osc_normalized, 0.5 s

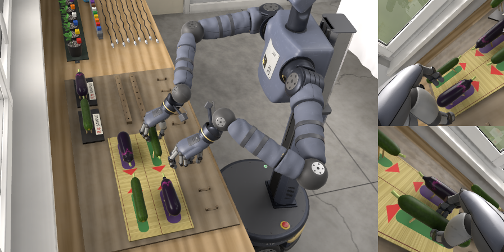R 574 122 856, 2 0 -100, 99 16 2, 30, tips 16 23 125, 23 67 125, 6 67 125, -10 43 56, -22 42 51. L 479 361 972, 0 0 -100, -99 -11 0, 66, tips 15 -6 124, 24 -87 126, 6 -87 126, -10 -41 66, -21 -39 60. Base. Camera 653 1295 2042, -13 -71 -69, -99 12 6

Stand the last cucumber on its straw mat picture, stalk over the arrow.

[0.015, 0.007, -0.069, 0.051, 0.049, 0.050, 0.70, 0.000, 0.000, 0.000, 0.000, 0.000, 0.000, 0.000, 0.000, 0.000, 0.000, 0.000, 0.000, 0.000, 0.000, 0.000, 0.000, 0.000, 0.000, 0.000, 0.000, 0.000, -0.38, 0.000, 0.000, 0.000, 0.000, 0.000, 0.000, 0.000, 0.000, 0.000, 0.000, 0.000, 0.000, 0.000, 0.000, 0.000, 0.000, 0.000, 0.000]
